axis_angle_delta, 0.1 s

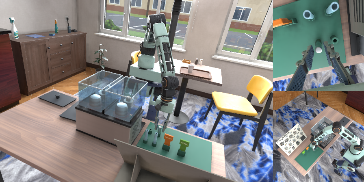R 484 275 77, 0 0 -100, 0 -100 0, 31. Base. Camera 1327 389 691, -85 -29 -44, -37 92 11

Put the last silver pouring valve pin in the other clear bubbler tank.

position: 0.0 0.0 -0.2; rotation: 0.19 -0.91 0.36 0.1
base: 0.0 0.0 0.0
